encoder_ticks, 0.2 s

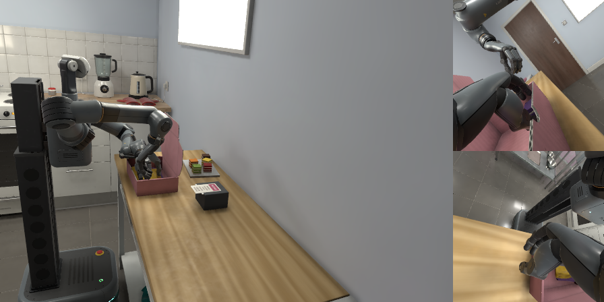R joints 48 127 -39 131 138 -87 -131, 358 -378 945, 37 -7 -93, -83 42 -36, 26, tips 17 25 123, 25 68 124, 6 68 124, -15 69 121. L joints 52 33 -77 124 32 -22 25, 338 -227 847, 2 -58 -81, -2 81 -58, 48, tips 17 -15 124, 26 -79 125, 6 -79 125, -13 -40 67. Torso joints 519. Base. Camera 137 -1598 1478, 38 87 -32, 92 -37 9
2591,3491,1602,3543,3613,1059,555,26,17,25,123,25,68,124,6,68,124,-15,69,121,2635,2421,1168,3454,2414,1800,2330,48,17,-15,124,26,-79,125,6,-79,125,-13,-40,67,519,0,0,2048

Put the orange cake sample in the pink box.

2591,3492,1602,3543,3612,1059,555,26,17,25,123,26,68,124,6,68,124,-15,69,121,2679,2432,1169,3471,2448,1764,2347,51,17,-13,124,26,-80,125,6,-80,125,-13,-40,67,519,0,0,2048
